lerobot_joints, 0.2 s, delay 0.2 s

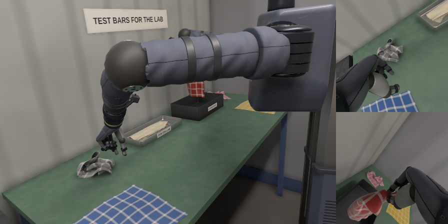R joints 62 78 -49 84 24 -109 87, 438 -708 358, -6 -33 -94, -18 -93 33, 0, tips 11 30 124, 18 44 123, 6 45 63, -10 43 56, -22 42 51. L joints 93 32 -118 90 76 -39 50, 582 103 133, -21 -7 -98, -93 34 17, 16, tips 15 -25 124, 15 -68 125, 6 -44 74, -10 -40 66, -22 -39 59. Torso joints 789. Base. Camera 156 809 530, 29 -90 -31, -96 -28 -9
{"right_j1.pos": 62.2, "right_j2.pos": 77.9, "right_j3.pos": -49.2, "right_j4.pos": 84.4, "right_j5.pos": 24.3, "right_j6.pos": -109.1, "right_j7.pos": 87.0, "right_grip.pos": 0, "right_thumb_x.pos": 11.1, "right_thumb_y.pos": 29.7, "right_thumb_z.pos": 124.1, "right_index_x.pos": 17.9, "right_index_y.pos": 43.6, "right_index_z.pos": 123.0, "right_middle_x.pos": 6.3, "right_middle_y.pos": 44.8, "right_middle_z.pos": 62.8, "right_ring_x.pos": -9.7, "right_ring_y.pos": 42.5, "right_ring_z.pos": 55.9, "right_little_x.pos": -22.0, "right_little_y.pos": 41.6, "right_little_z.pos": 50.7, "left_j1.pos": 93.2, "left_j2.pos": 32.4, "left_j3.pos": -118.1, "left_j4.pos": 89.8, "left_j5.pos": 76.3, "left_j6.pos": -38.5, "left_j7.pos": 50.0, "left_grip.pos": 17, "left_thumb_x.pos": 14.8, "left_thumb_y.pos": -25.0, "left_thumb_z.pos": 124.5, "left_index_x.pos": 15.1, "left_index_y.pos": -68.5, "left_index_z.pos": 125.5, "left_middle_x.pos": 6.5, "left_middle_y.pos": -43.5, "left_middle_z.pos": 73.9, "left_ring_x.pos": -9.9, "left_ring_y.pos": -40.0, "left_ring_z.pos": 66.1, "left_little_x.pos": -21.5, "left_little_y.pos": -39.4, "left_little_z.pos": 59.2, "t1.pos": 788.7, "forward.pos": 0.0, "left.pos": 0.0, "turn_left.pos": 0.0}

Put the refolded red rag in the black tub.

{"right_j1.pos": 62.0, "right_j2.pos": 74.0, "right_j3.pos": -49.6, "right_j4.pos": 74.8, "right_j5.pos": 21.0, "right_j6.pos": -108.9, "right_j7.pos": 89.3, "right_grip.pos": 0, "right_thumb_x.pos": 16.1, "right_thumb_y.pos": 40.7, "right_thumb_z.pos": 121.5, "right_index_x.pos": 18.9, "right_index_y.pos": 36.3, "right_index_z.pos": 120.1, "right_middle_x.pos": 6.3, "right_middle_y.pos": 44.5, "right_middle_z.pos": 62.9, "right_ring_x.pos": -9.9, "right_ring_y.pos": 41.9, "right_ring_z.pos": 56.3, "right_little_x.pos": -21.6, "right_little_y.pos": 41.6, "right_little_z.pos": 50.7, "left_j1.pos": 93.2, "left_j2.pos": 32.4, "left_j3.pos": -118.1, "left_j4.pos": 89.9, "left_j5.pos": 76.3, "left_j6.pos": -38.6, "left_j7.pos": 50.0, "left_grip.pos": 17, "left_thumb_x.pos": 14.5, "left_thumb_y.pos": -24.4, "left_thumb_z.pos": 124.7, "left_index_x.pos": 14.9, "left_index_y.pos": -68.0, "left_index_z.pos": 125.4, "left_middle_x.pos": 5.7, "left_middle_y.pos": -43.6, "left_middle_z.pos": 74.1, "left_ring_x.pos": -9.9, "left_ring_y.pos": -40.8, "left_ring_z.pos": 65.9, "left_little_x.pos": -21.3, "left_little_y.pos": -39.5, "left_little_z.pos": 59.3, "t1.pos": 788.7, "forward.pos": 0.0, "left.pos": 0.0, "turn_left.pos": 0.0}
